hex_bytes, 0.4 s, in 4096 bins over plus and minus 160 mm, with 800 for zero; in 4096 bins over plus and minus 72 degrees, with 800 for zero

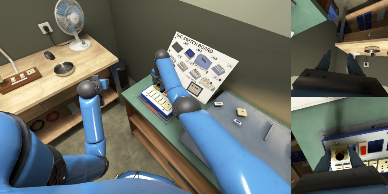R 84 638 563, 0 100 0, 67 0 -74, 56. L -242 535 502, -7 62 78, -100 0 -9, 50. Base. Camera 702, 0 80 60, 100 0 0

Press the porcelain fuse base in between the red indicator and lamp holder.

8548DC689809809872576800800800800800800767800800800
